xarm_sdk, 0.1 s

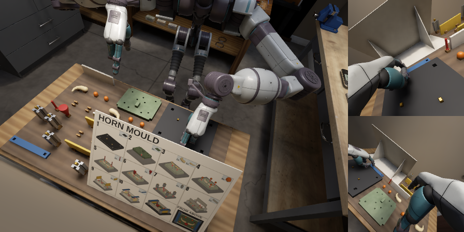R 614 -270 1041, 0 0 -100, 100 0 0, 86, tips 21 -14 152, 22 129 153, 9 55 93. L 785 49 847, 9 -4 -100, -98 18 -9, 0, tips 44 -96 117, 40 -136 149, 8 -50 80. Base. Camera 1135 -41 1494, -57 1 -82, -16 98 13
right.set_servo_cartesian([613.7, -270.4, 1041.2, -180.0, 0.0, 90.0])
right.set_gripper_position(612)
right.move_thumb(21.4, -13.9, 151.8)
right.move_index(21.8, 129.5, 152.6)
right.move_middle(8.9, 54.8, 93.3)
left.set_servo_cartesian([784.9, 48.9, 846.6, -174.6, -1.4, -100.5])
left.set_gripper_position(0)
left.move_thumb(44.0, -95.5, 117.4)
left.move_index(40.0, -136.1, 149.4)
left.move_middle(7.7, -49.8, 80.1)
base.move(0.0, 0.0, 0.0)

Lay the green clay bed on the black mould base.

right.move_thumb(21.2, -13.5, 151.9)
right.move_index(21.7, 129.5, 152.6)
right.move_middle(8.9, 54.8, 93.2)
left.set_servo_cartesian([785.9, 48.8, 842.6, -174.6, -1.4, -100.5])
left.move_thumb(43.9, -95.5, 117.3)
left.move_index(39.9, -135.9, 149.5)
left.move_middle(7.7, -49.8, 80.0)
base.move(-0.1, -0.2, 0.0)
